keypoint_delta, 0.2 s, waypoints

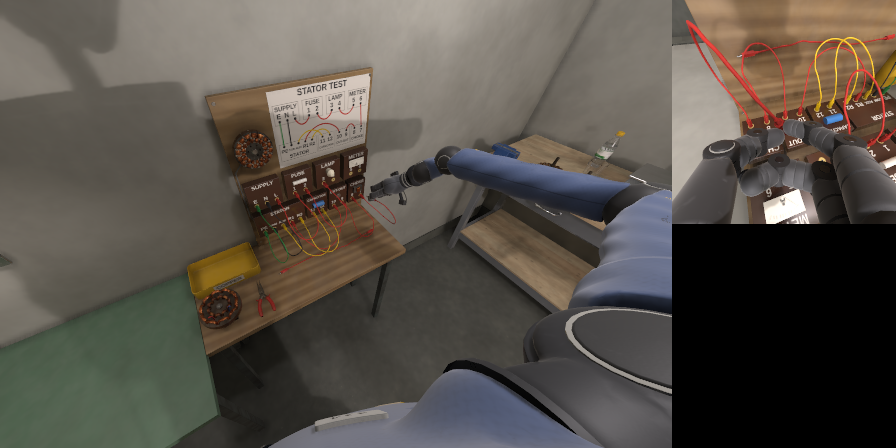R 160 677 834, -54 73 42, -82 -34 -46, 0, tips 0 -11 174, 15 8 172, -15 -25 120. Base. Head -20 45. Camera 931, 0 72 70, 100 0 0

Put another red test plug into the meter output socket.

R485477550537501528526498536t500520488i500479489m500500500 B500500500 E503500
